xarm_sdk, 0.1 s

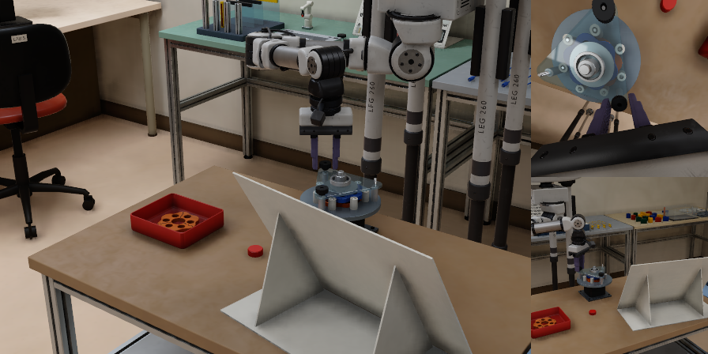R 612 -23 920, 0 0 -100, 54 -84 0, 32. Base. Camera 2000 778 1591, -75 -52 -40, -56 83 -1
arm.set_servo_cartesian([611.9, -23.3, 920.4, -179.8, 0.0, 32.4])
arm.set_gripper_position(247)
base.move(0.0, 0.0, 0.0)

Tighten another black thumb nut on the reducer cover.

arm.set_servo_cartesian([611.9, -23.4, 920.3, -179.7, 0.0, 34.4])
arm.set_gripper_position(0)
base.move(-0.1, -0.1, 0.0)
